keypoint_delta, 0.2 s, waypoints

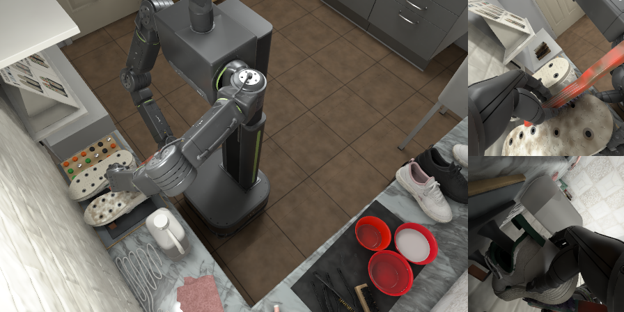R -337 1147 505, -77 -7 -63, 63 0 -78, 65, tips 13 -2 105, 18 73 106, 3 77 105, -11 78 102, -23 75 92. L -389 1073 510, 4 100 4, 69 0 -72, 14, tips 14 -26 105, 19 -52 106, 6 -53 105, -9 -36 47, -18 -35 43. Base. Camera 1271, 0 87 49, 100 0 0

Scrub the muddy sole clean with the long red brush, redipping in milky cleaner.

R500499500510501489491501512t497537496i499481498m500490499r501494500l501498501 L534498527490501509509501490t501476490i498512496m499511495r500501500l500500500 B500500500
